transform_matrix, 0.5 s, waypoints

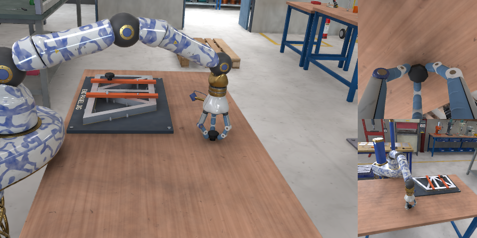R 562 -384 25, 0 0 -100, 88 -48 0, 37, tips 0 -25 146, 24 14 146, -23 13 146. Base. Camera -467 -913 604, 76 50 -42, 57 -82 6
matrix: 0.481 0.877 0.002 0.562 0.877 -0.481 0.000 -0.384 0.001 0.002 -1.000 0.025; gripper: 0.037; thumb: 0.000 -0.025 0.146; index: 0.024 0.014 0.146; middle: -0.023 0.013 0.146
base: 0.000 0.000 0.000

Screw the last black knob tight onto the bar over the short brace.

matrix: 0.481 0.877 0.002 0.561 0.877 -0.481 0.000 -0.383 0.001 0.002 -1.000 0.053; gripper: 0.021; thumb: 0.000 0.007 0.127; index: -0.015 -0.009 0.117; middle: 0.015 -0.009 0.117
